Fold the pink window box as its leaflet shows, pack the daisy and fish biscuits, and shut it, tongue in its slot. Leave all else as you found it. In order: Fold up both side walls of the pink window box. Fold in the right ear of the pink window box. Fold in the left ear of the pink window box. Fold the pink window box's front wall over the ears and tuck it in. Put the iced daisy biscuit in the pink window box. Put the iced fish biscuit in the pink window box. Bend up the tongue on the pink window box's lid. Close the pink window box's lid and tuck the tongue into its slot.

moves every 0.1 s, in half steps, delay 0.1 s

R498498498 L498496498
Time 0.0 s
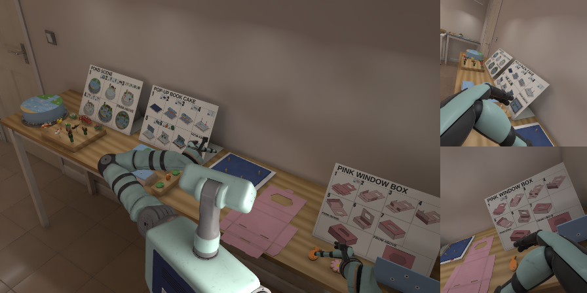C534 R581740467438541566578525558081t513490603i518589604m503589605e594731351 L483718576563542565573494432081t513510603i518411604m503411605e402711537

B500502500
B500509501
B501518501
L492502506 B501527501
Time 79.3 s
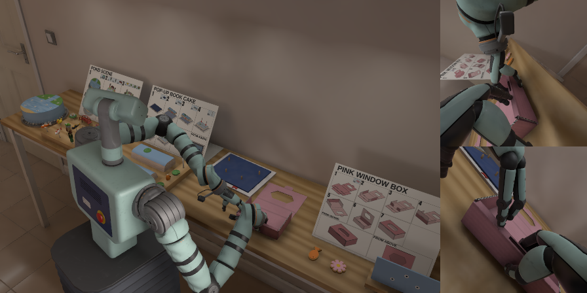C534 R536789537503600504552495585005t513537602i518554604m504554604e486777461 L513780552517598512409511541081t513510603i517409603m503411605e439712608

Li501504501
R498498500
Rt503521489i499484494 Li502504501
Li502504502
hold
Li501505502
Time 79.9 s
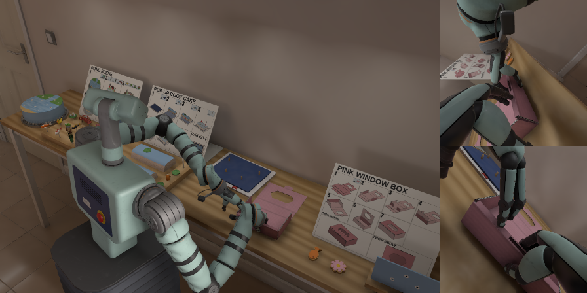C534 R536789537503600504552495585004t513537602i517553604m503554603e486777461 L513780552517598512409511541081t513510603i518409604m503411605e439712608

hold
L498500500500500502500i501505501
hold
Li501505501
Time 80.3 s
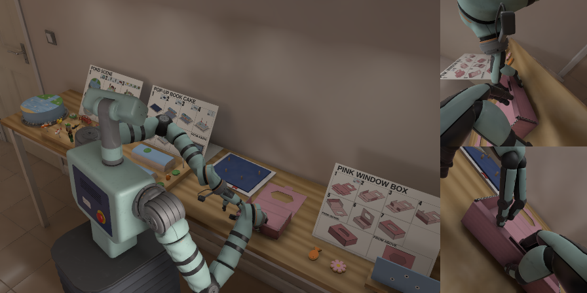C534 R536789537502600504552495585004t513537602i517553604m503554603e486777461 L513780552517598511409511541081t513510603i518410604m503411605e439712608

hold
Li501506501
Li500507502
Li500510503
Rt503522488i500482493m501491497 Li500510503
Rt503524487i500481492m501490496 L496496502500496502500i500512503
Ri499481492 L498494502502492502500i500513503
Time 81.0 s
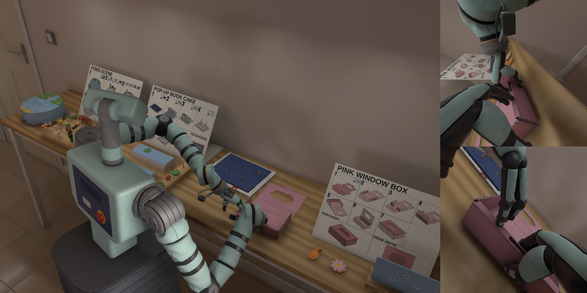C534 R536789537503600504552495585004t513537602i519553604m504553604e486777461 L513780552517598511409511540081t513510603i518414605m503411605e439712608

L498498502i499512502
L498504502i499510502
L498510504
R498498502500498500500t502515493i499488496m500494498 Li499509502
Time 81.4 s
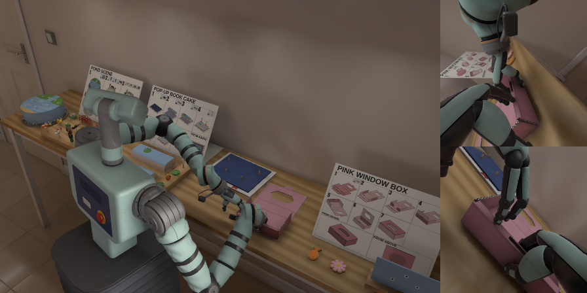C534 R536789537503600504552495585004t513537602i518553604m504554604e486777461 L513780552517598512408511538081t513510603i518417606m503411605e439712608

R502498504500494500500t501503499i500498500m500499500 L498510506
R504498506500494500500t500499500i501501500m500501500
Rt500499500i501502500m500502500
hold
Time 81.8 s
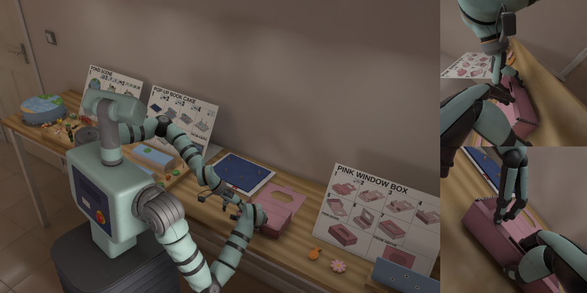C534 R536789537502600504550495587008t513534603i518554604m504554604e487777461 L513780552518598512408512538081t513510603i517417606m503411605e439713608

Rm500501500 Li500509501
Ri500499500m500499500
Rt500502499i500497500m500497500 L498506504
Ri500496500m500496500 L498504504
Rt500503499i500496500
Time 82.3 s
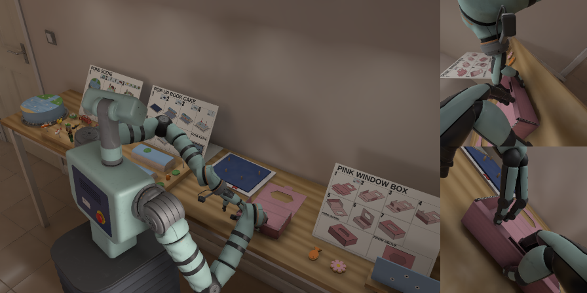C534 R537789538502600504550495587008t513533603i518554605m504554604e487777461 L513780552518598512408512538081t513510603i517417605m503411605e439712608

L496502504
Rt500504498i499497499 Li499509502
Ri499497499m500498499
Ri499496499 L496506504
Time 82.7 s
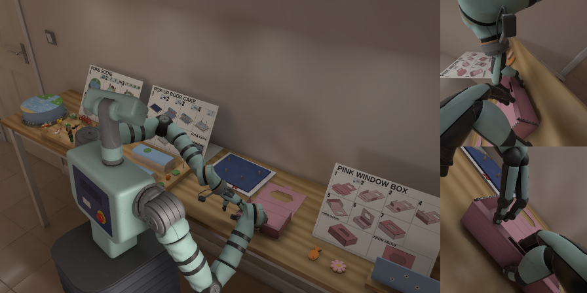C534 R537789538502600504550495587007t513533603i518552605m504552604e487777461 L513780552517598512408511538081t513510603i518417606m503411605e439712608

R498498500t501505498i500496499 L498508504
L498512504
Ri500496498 L498514504i500508501
Ri500495498
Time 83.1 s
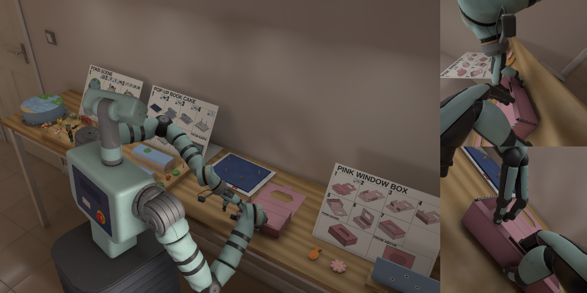C534 R537789538503600504550495587007t513533602i518552605m504552604e487777461 L513780552518598512408512538081t513510603i517417606m503411605e439713608

Rt501505498m500497499
Rt501506498
Ri499494498
Li501509502
Rm500497498
Ri500493498
Rt501506498m500496498
Rt501507498 L498510504
L498502504502498506500i501509501
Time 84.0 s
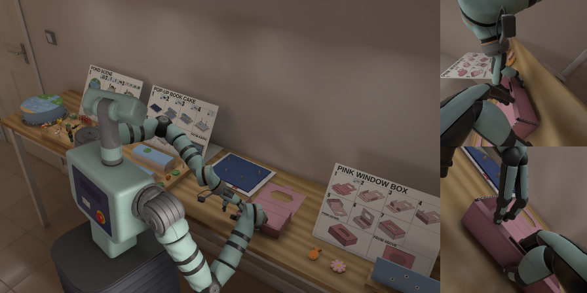C534 R537790538502600504550495587006t513533602i518552604m504552603e487777461 L513780552518598511408513538081t513510603i517417606m503411605e439713608

Ri499493498m501496499 L498494504
L498494506502498504500
Ri499493498 L498498506i500507501
Rt500508498 L498502506i499506501
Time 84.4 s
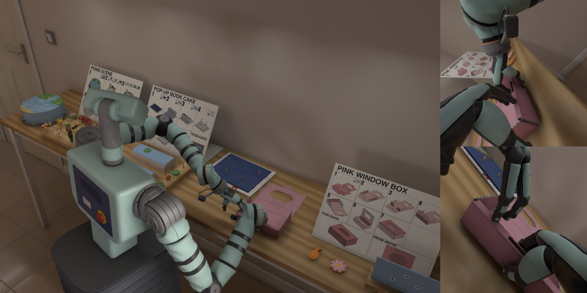C534 R537790538502600504550495587006t513533603i518551604m505551604e487777461 L514779552517598512408511538081t513510603i519421606m503411605e439712608

Rt500509497 L498508504
L498510504
R498498500500498500500i500493497m499497498 L498512504i499505501
R500498502t500506497i500494497m499499499 Li499505501
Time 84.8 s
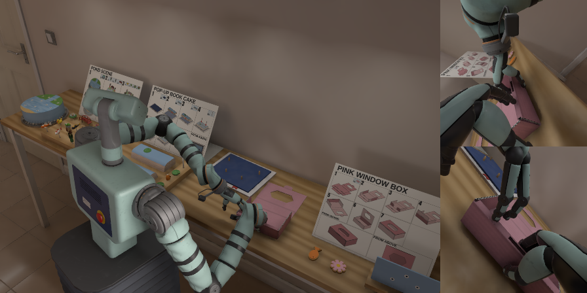C534 R537789538503600504549495587006t513534603i518552605m505552604e487777461 L513779553517598512408512538081t513510603i518421606m503411605e439712608

R500498504500498500500 L500512504i499504500
Rt501506497i500495498m500499499 L500512504
Li500503500
Rm500500499 Li500505501
